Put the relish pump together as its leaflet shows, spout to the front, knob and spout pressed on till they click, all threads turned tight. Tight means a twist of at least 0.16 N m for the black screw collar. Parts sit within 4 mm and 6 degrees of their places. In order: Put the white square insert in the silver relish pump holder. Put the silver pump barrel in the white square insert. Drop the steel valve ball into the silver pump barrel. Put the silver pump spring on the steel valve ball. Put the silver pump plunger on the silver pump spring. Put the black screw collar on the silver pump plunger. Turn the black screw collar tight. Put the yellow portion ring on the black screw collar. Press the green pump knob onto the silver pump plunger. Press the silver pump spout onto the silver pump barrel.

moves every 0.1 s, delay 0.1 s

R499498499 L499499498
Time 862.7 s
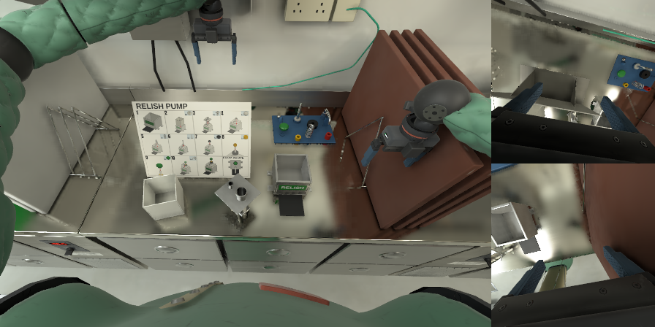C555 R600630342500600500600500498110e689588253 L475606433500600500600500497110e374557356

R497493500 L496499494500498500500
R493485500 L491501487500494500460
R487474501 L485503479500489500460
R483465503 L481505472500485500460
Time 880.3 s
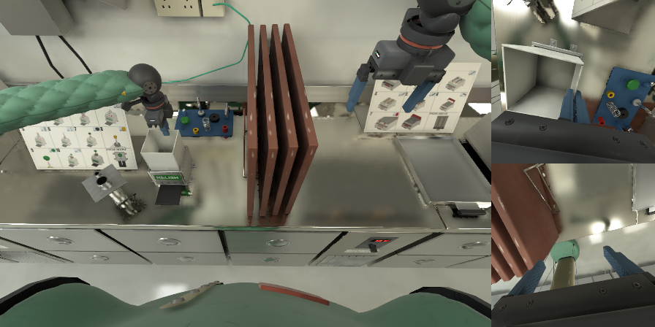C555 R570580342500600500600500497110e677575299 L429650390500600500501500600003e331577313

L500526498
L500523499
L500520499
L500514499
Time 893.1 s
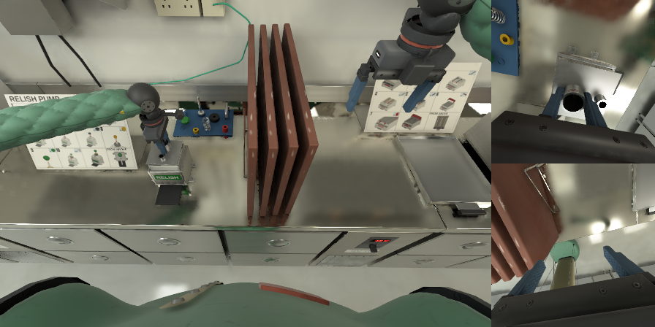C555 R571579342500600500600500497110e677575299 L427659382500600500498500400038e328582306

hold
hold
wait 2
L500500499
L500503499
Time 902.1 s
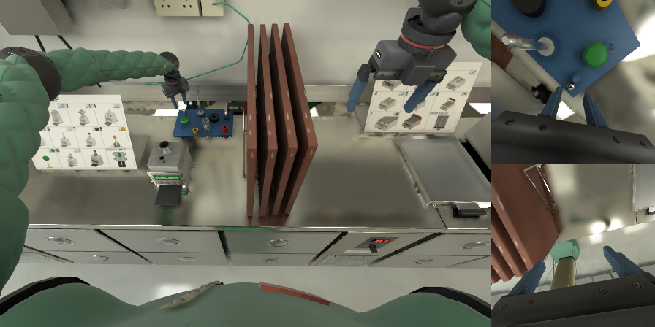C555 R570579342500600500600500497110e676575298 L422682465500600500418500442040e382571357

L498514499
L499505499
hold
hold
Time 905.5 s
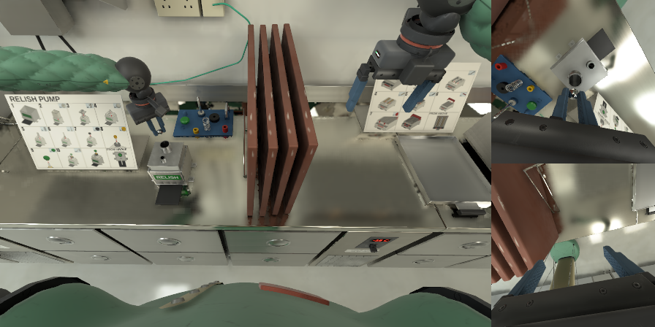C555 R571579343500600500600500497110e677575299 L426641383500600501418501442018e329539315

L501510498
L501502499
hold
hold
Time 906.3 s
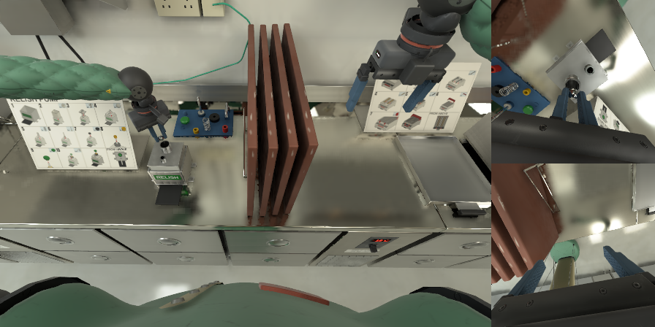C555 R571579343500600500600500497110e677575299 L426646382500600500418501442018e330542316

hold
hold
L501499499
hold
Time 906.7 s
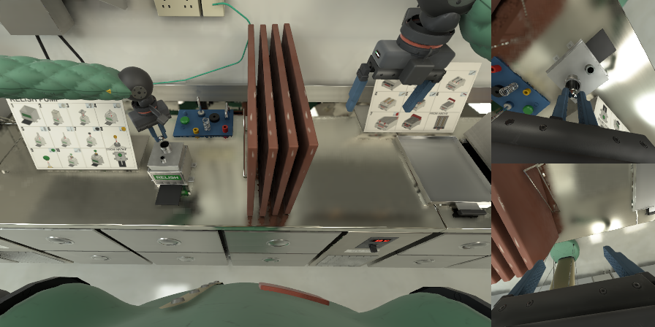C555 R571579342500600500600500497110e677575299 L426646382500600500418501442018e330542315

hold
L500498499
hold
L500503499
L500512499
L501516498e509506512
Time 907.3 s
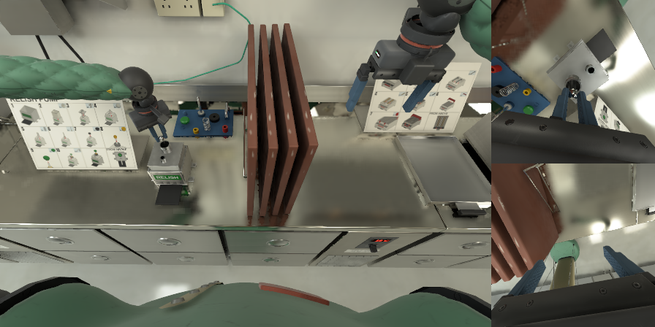C555 R571579343500600500600500497110e677575299 L427647382500600500418501442018e330542316

L500515499
L500510499500500500514
L500504498
hold
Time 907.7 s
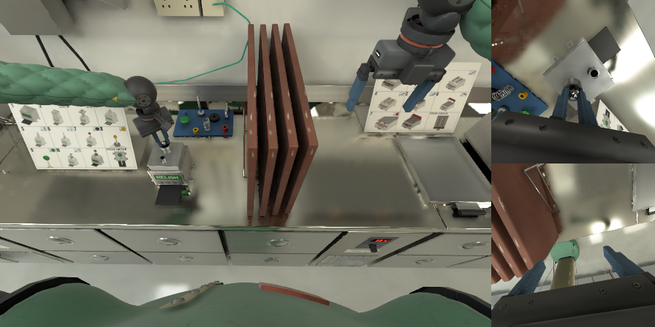C555 R570579343500600500600500497110e677575299 L427654382500600500418500442018e331544318

hold
hold
hold
hold
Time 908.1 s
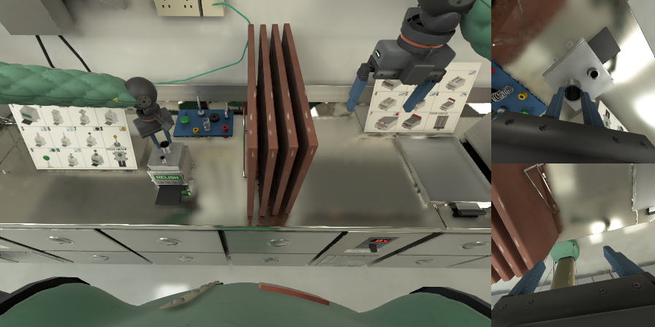C555 R571579342500600500600500497110e677575299 L427654382500600500418500442032e331544318

hold
L501488500
L503477503500500500518
L507477513
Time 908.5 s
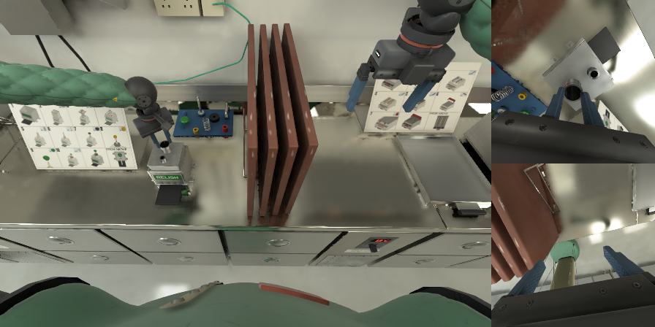C555 R571579343500600500600500497110e677575299 L427652382500600500418500442032e331544318

L512485525e521493525
L519497536e529496535
L523505544e536503541
L524508547
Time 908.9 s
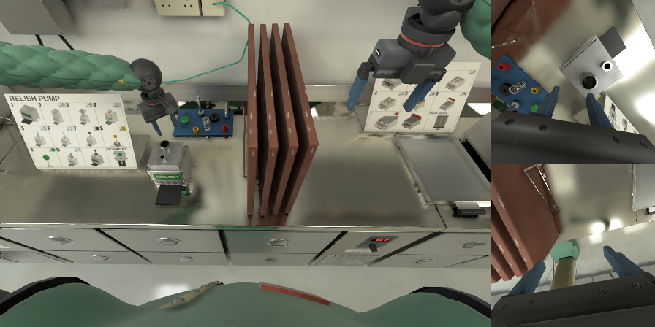C555 R571579343500600500600500497110e677575300 L432646393500600500418500442050e337540325

L524509547
L524508547
L524509547e543511536
L524508547
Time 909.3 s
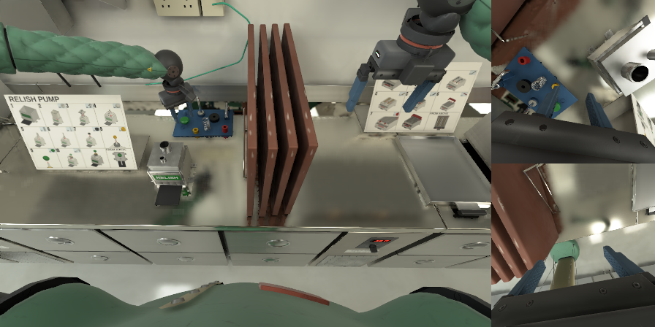C555 R570580342500600500600500497110e676575298 L442651413500600499418500442050e352544339

L522509544
L518516536
L513522526
L505522514
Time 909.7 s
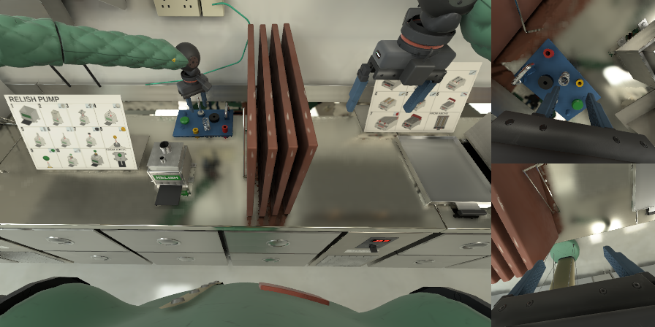C555 R570579342500600500600500497110e676575298 L452656433500600499418500442050e368549352

L500519504
L498510499
hold
hold
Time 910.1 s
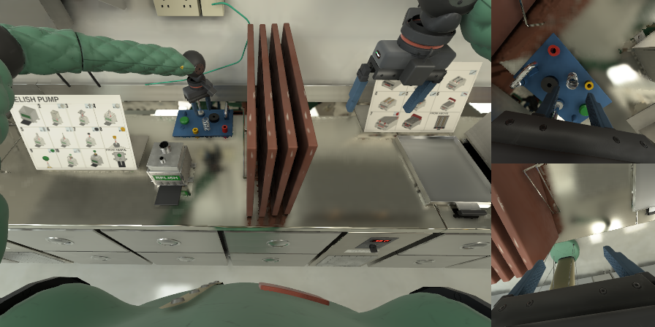C555 R570579342500600500600500497110e676575298 L454665436500600499418500442050e373554354

hold
hold
hold
hold
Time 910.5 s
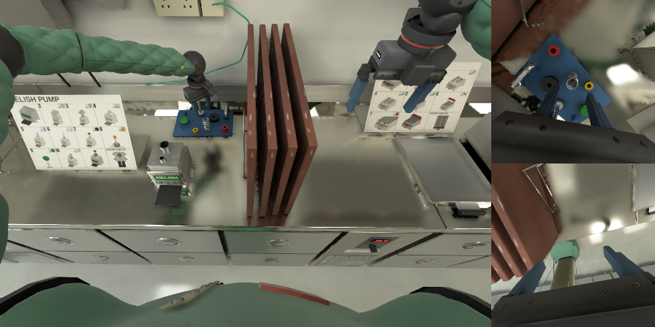C555 R570579342500600500600500497110e676575298 L454665437500600500418500442050e373554354

hold
hold
L499508499
L499519499
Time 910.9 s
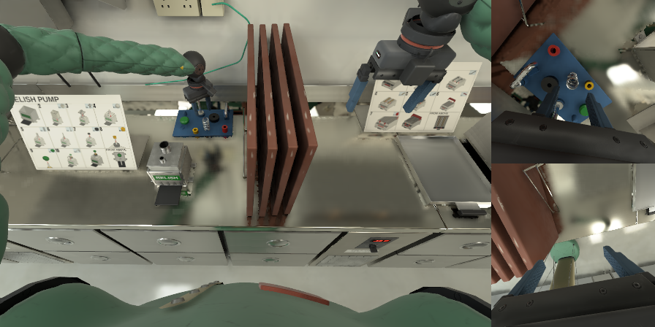C555 R570579342500600500600500497110e676575298 L454665436500600500418500442050e373554354

L500527499500500501500e516518507
L500529499e518520508
L500524499e515519506
L499516499
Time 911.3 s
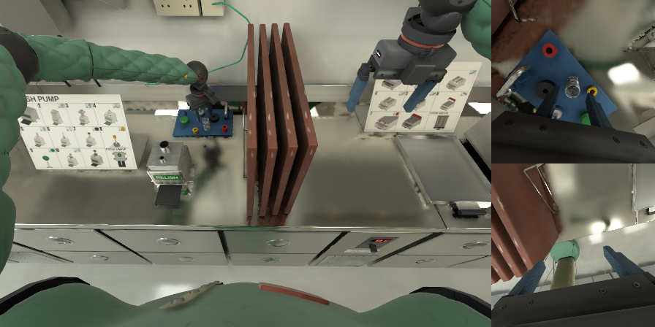C555 R570579342500600500600500497110e676575298 L454676437499600500418499442050e376560356

L498507498
hold
hold
L499498499501500500460
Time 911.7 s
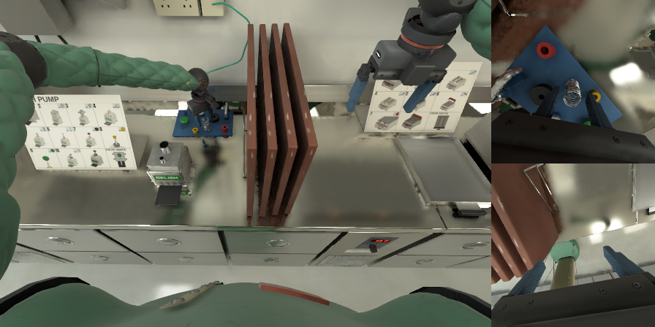C555 R570579342500600500600500497110e676575298 L454681436499600500418499442050e378562356

L499499499501500500460
L499499499500500500460
L499499499500500500471
hold
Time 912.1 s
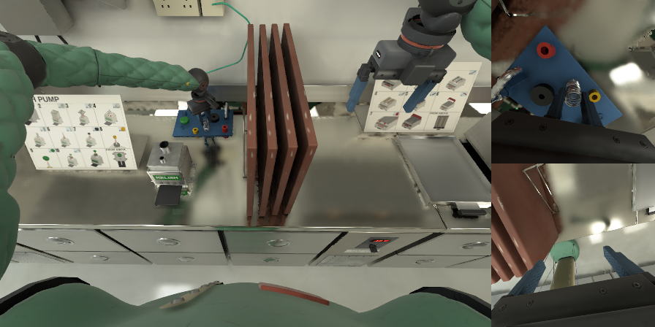C555 R570579342500600500600500497110e676575298 L454681437499600500418499442029e377562356

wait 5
L498499499
hold
hold
hold
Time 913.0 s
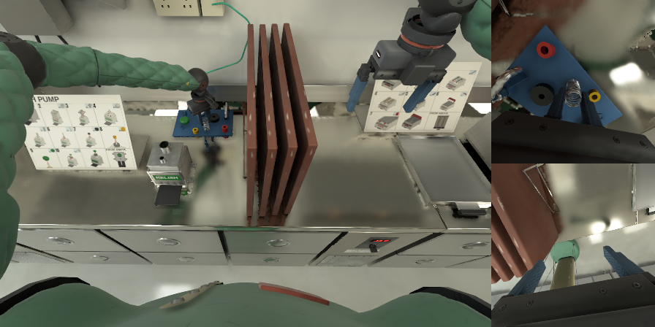C555 R570579342500600500600500497110e676575298 L454681437499600500418500442029e377562356

L499489499
L498477498
L497464496
L495458490
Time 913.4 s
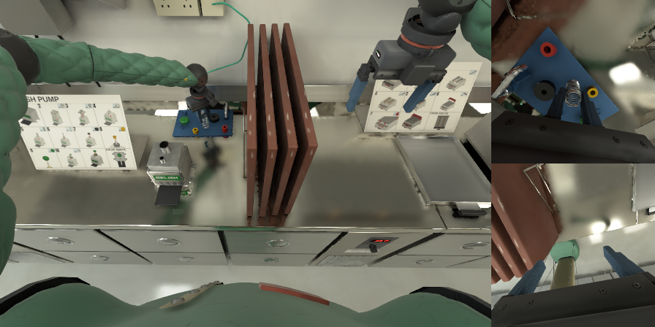C555 R570579342500600500600500497110e676575298 L454674436499600501418500442029e376560355

L489459479
L484465469e476482487
L480470463499500499500e474484483
L479473460e472485480
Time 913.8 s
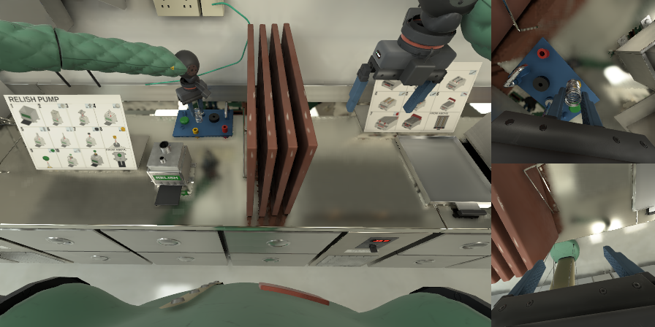C555 R570579342500600500600500497110e676575298 L449658427499600501418500442029e365549350

L478475458
L478474458
L479475459
L480474460
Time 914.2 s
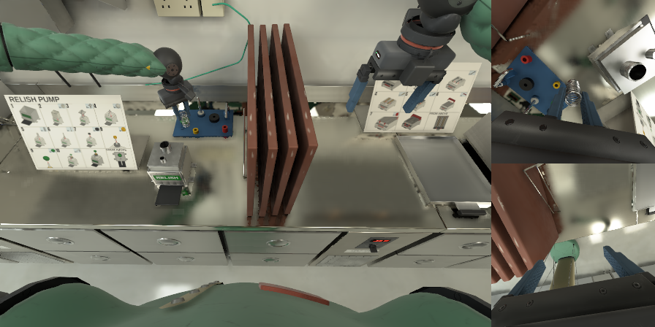C555 R570580342500600500600500497110e677575298 L439645407500600501418501442029e346541334

L479474459e475489473
L480475460e477490473
L481477463e479494474
L483482467e482497477
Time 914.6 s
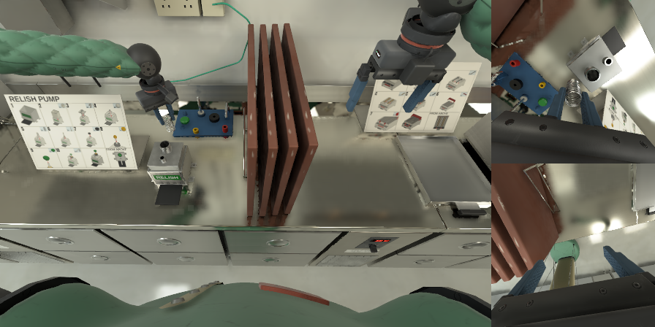C555 R570579342500600500600500497110e677575299 L431636392500600501418501442029e336536323

L487493474
L491506482
L496514491
L499515497
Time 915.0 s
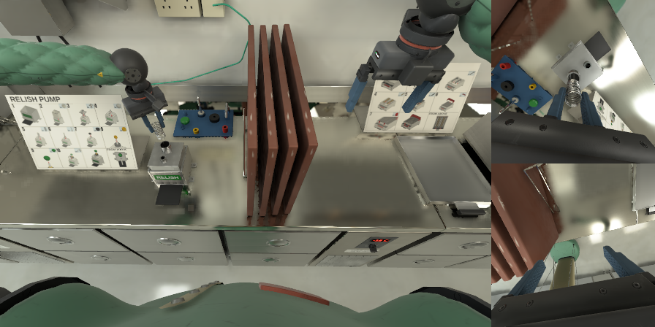C555 R571580343500600500600500497110e677575299 L426636383500600500418500442029e329538314

L500509498
hold
hold
L500498498
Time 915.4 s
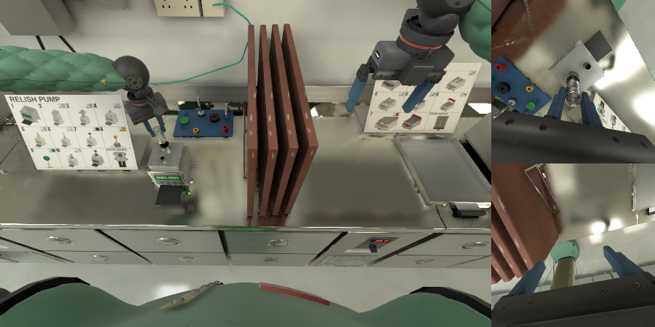C555 R570580342500600500600500497110e677575299 L426639382500600500418500442029e329539313

hold
hold
L501499500
hold
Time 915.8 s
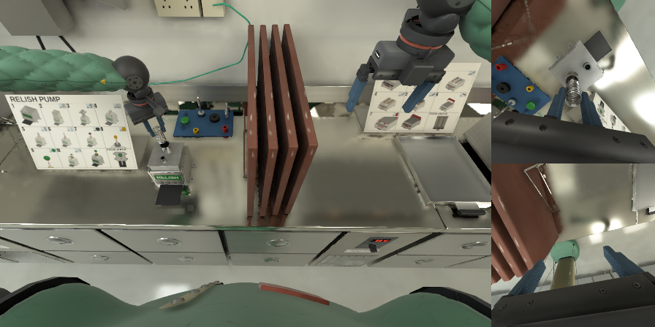C555 R571580343500600500600500497110e677575299 L426639382500600500418500442029e329539314

hold
hold
L501498498
hold
hold
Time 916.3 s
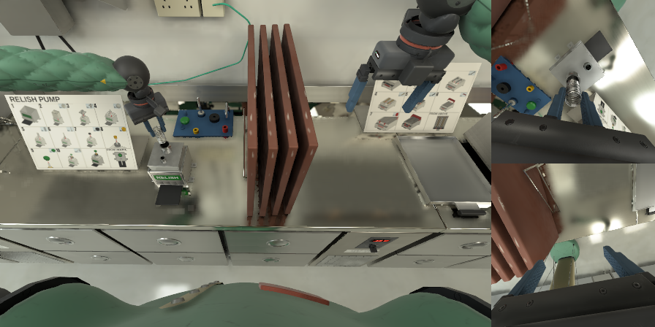C555 R571580342500600500600500497110e677575299 L426639382500600500418500442029e329539314

hold
hold
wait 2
L500505499
L500510499
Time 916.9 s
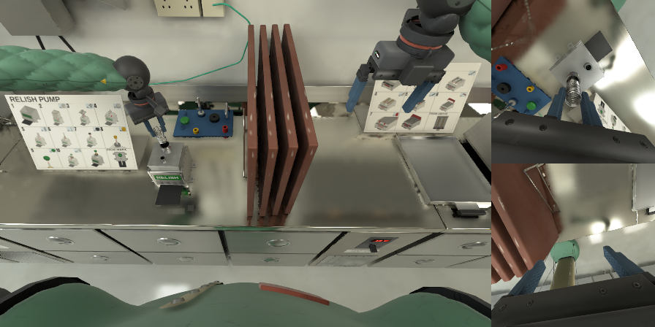C555 R571580343500600500600500497110e677575299 L426639382500600500418500442029e329539314

L500510499
L500509498
L499507498
L499505499e506500508
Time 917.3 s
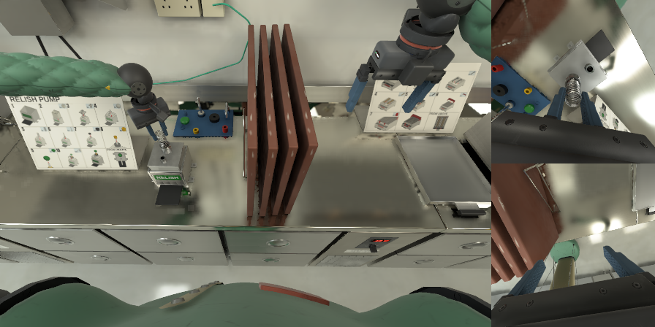C555 R571580343500600500600500497110e677575299 L426644382500600500418500442029e330541315

L500503499
hold
hold
hold
L500506499
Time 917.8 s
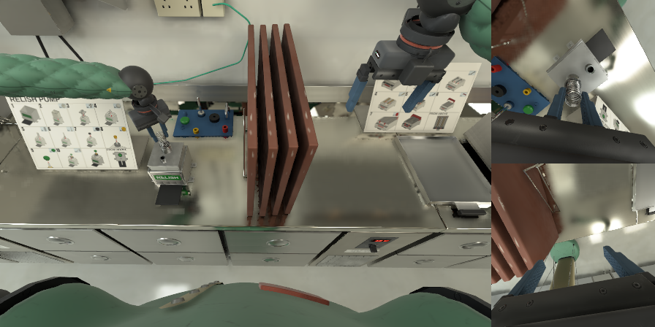C555 R571580342500600500600500497110e677575299 L426646382500600500418500442029e330541316

L500513499
L500515499
L500512499
L500509498
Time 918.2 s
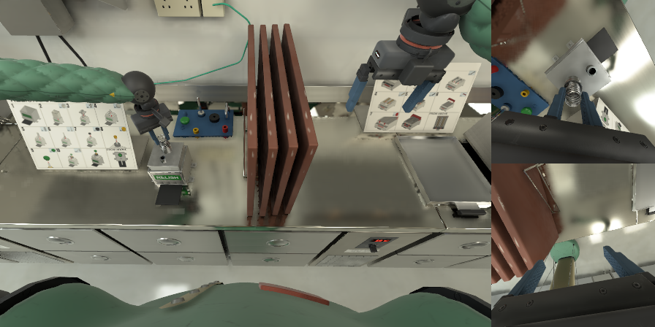C555 R571580343500600500600500497110e677575299 L426650382500600500418500442029e331543317

L500507498
hold
hold
hold
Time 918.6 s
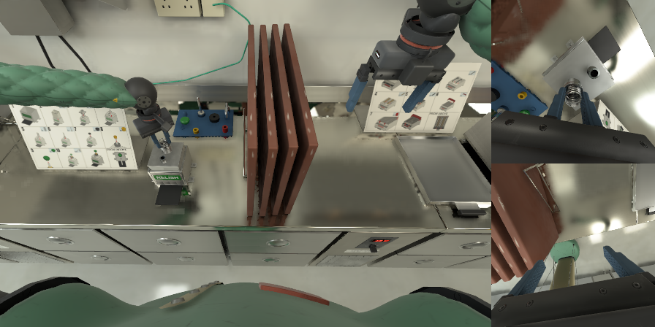C555 R571580342500600500600500497110e677575299 L426654382500600500418500442029e331544318

L500499499
L500499499500500500512
hold
hold
hold
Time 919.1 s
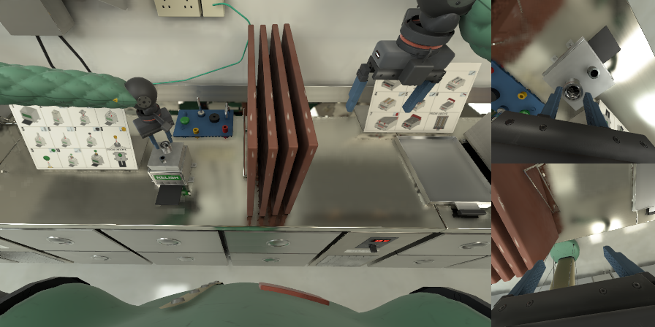C555 R571580343500600500600500497110e677575299 L426654382500600500418500442041e331545318

L500497499
L500488500
L501479503500500500495
L504477513e508490510
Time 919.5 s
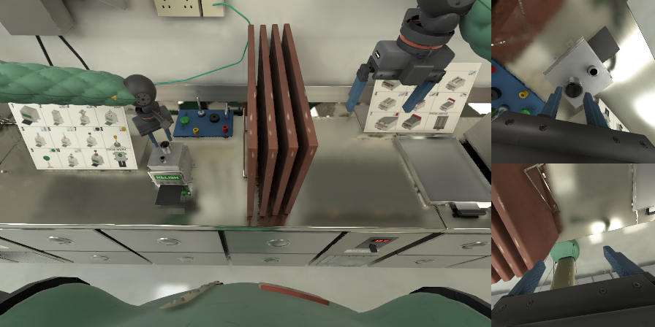C555 R571580342500600500600500497110e677575299 L426651382500600500418500442041e331544317

L506480525e517490520
L509491537e524496529
L511498547e530501535
L512502550
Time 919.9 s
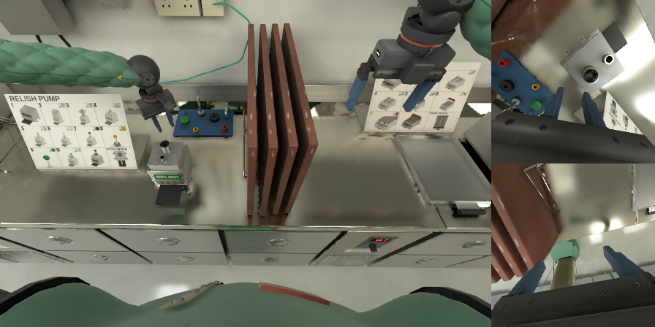C555 R571579343500600500600500497110e677575300 L429645396500600500418500442036e336540323

L512503550
L512502550
L511502548e536506533
L511501548
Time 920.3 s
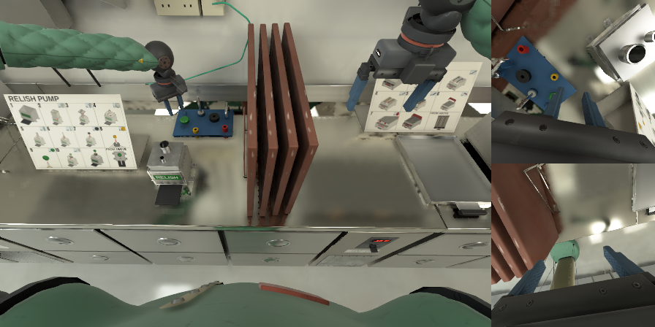C555 R570579342500600500600500497110e676575299 L435647421500600499418500442036e352541339

L511502549
L511503550
L511503550
L511503550
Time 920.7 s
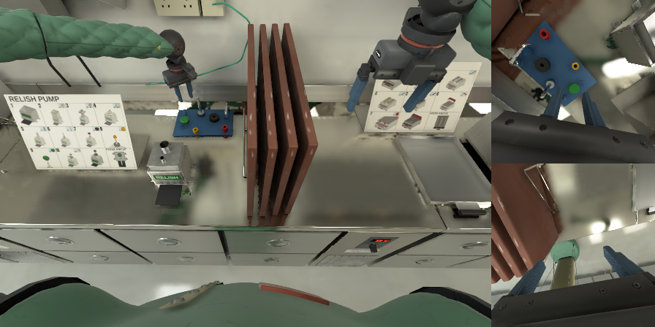C555 R570579342500600500600500497110e676575299 L440648440500600499418500442036e362545348

L509505547
L507511536e543520523
L504518524
L501519512
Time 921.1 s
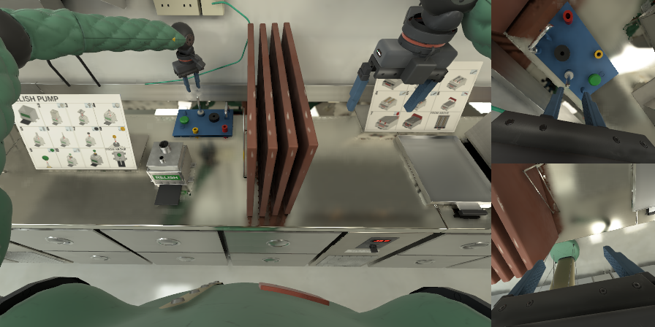C555 R570579342500600500600500497110e676574298 L444652459500600499418500442036e378550357

L499515503
L498510499
hold
hold
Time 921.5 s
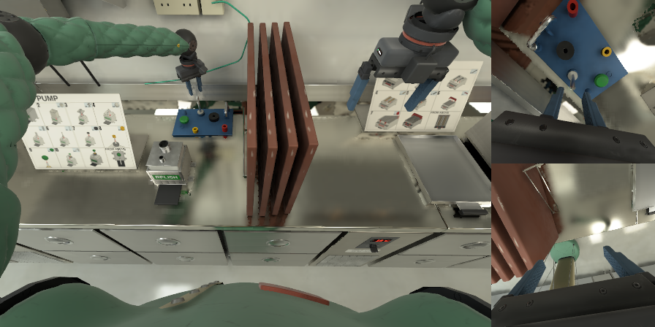C555 R570578342500600500600500497110e676574299 L444658461500600500418500442036e383555359

hold
hold
hold
hold
hold
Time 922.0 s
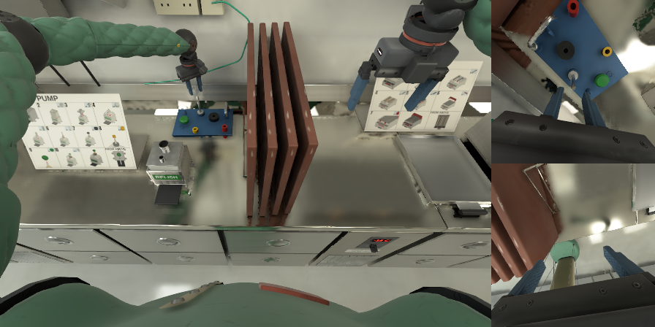C555 R570578342500600500600500497110e676574299 L444658461500600500418500442036e383555359

hold
L498498498
L497498498
L498498498
hold
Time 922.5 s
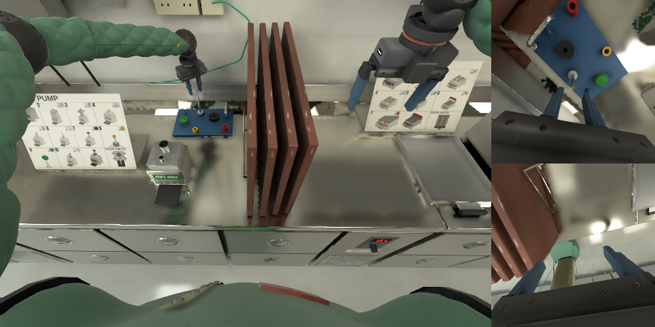C555 R570578342500600500600500497110e676574299 L444658461500600500418500442036e382554359

hold
L500507498
L501516497
L500523497
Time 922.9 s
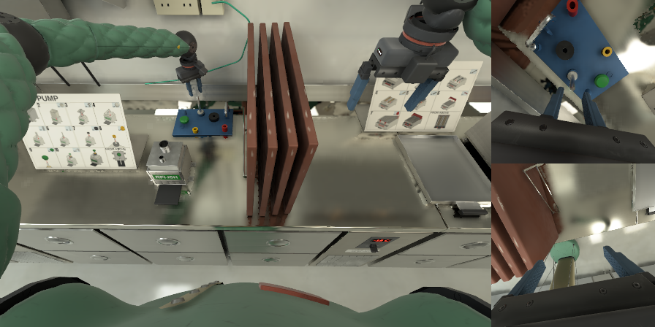C555 R570578342500600500600500497110e676574299 L444660461500600500418500442036e383555359

L499524498
L500521498
L500514499
L499507498
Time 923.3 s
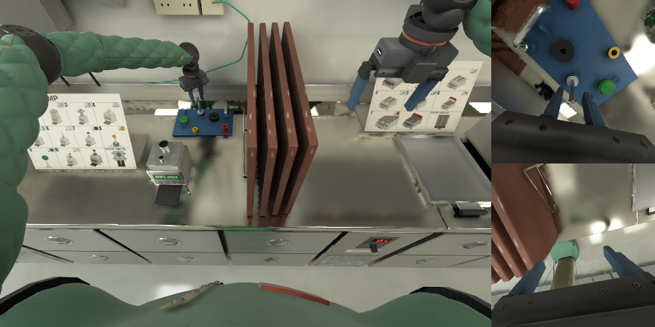C555 R570578342500600500600500497110e676574299 L445670460500600500418500442036e385561359

hold
hold
L499498499500500500465
hold
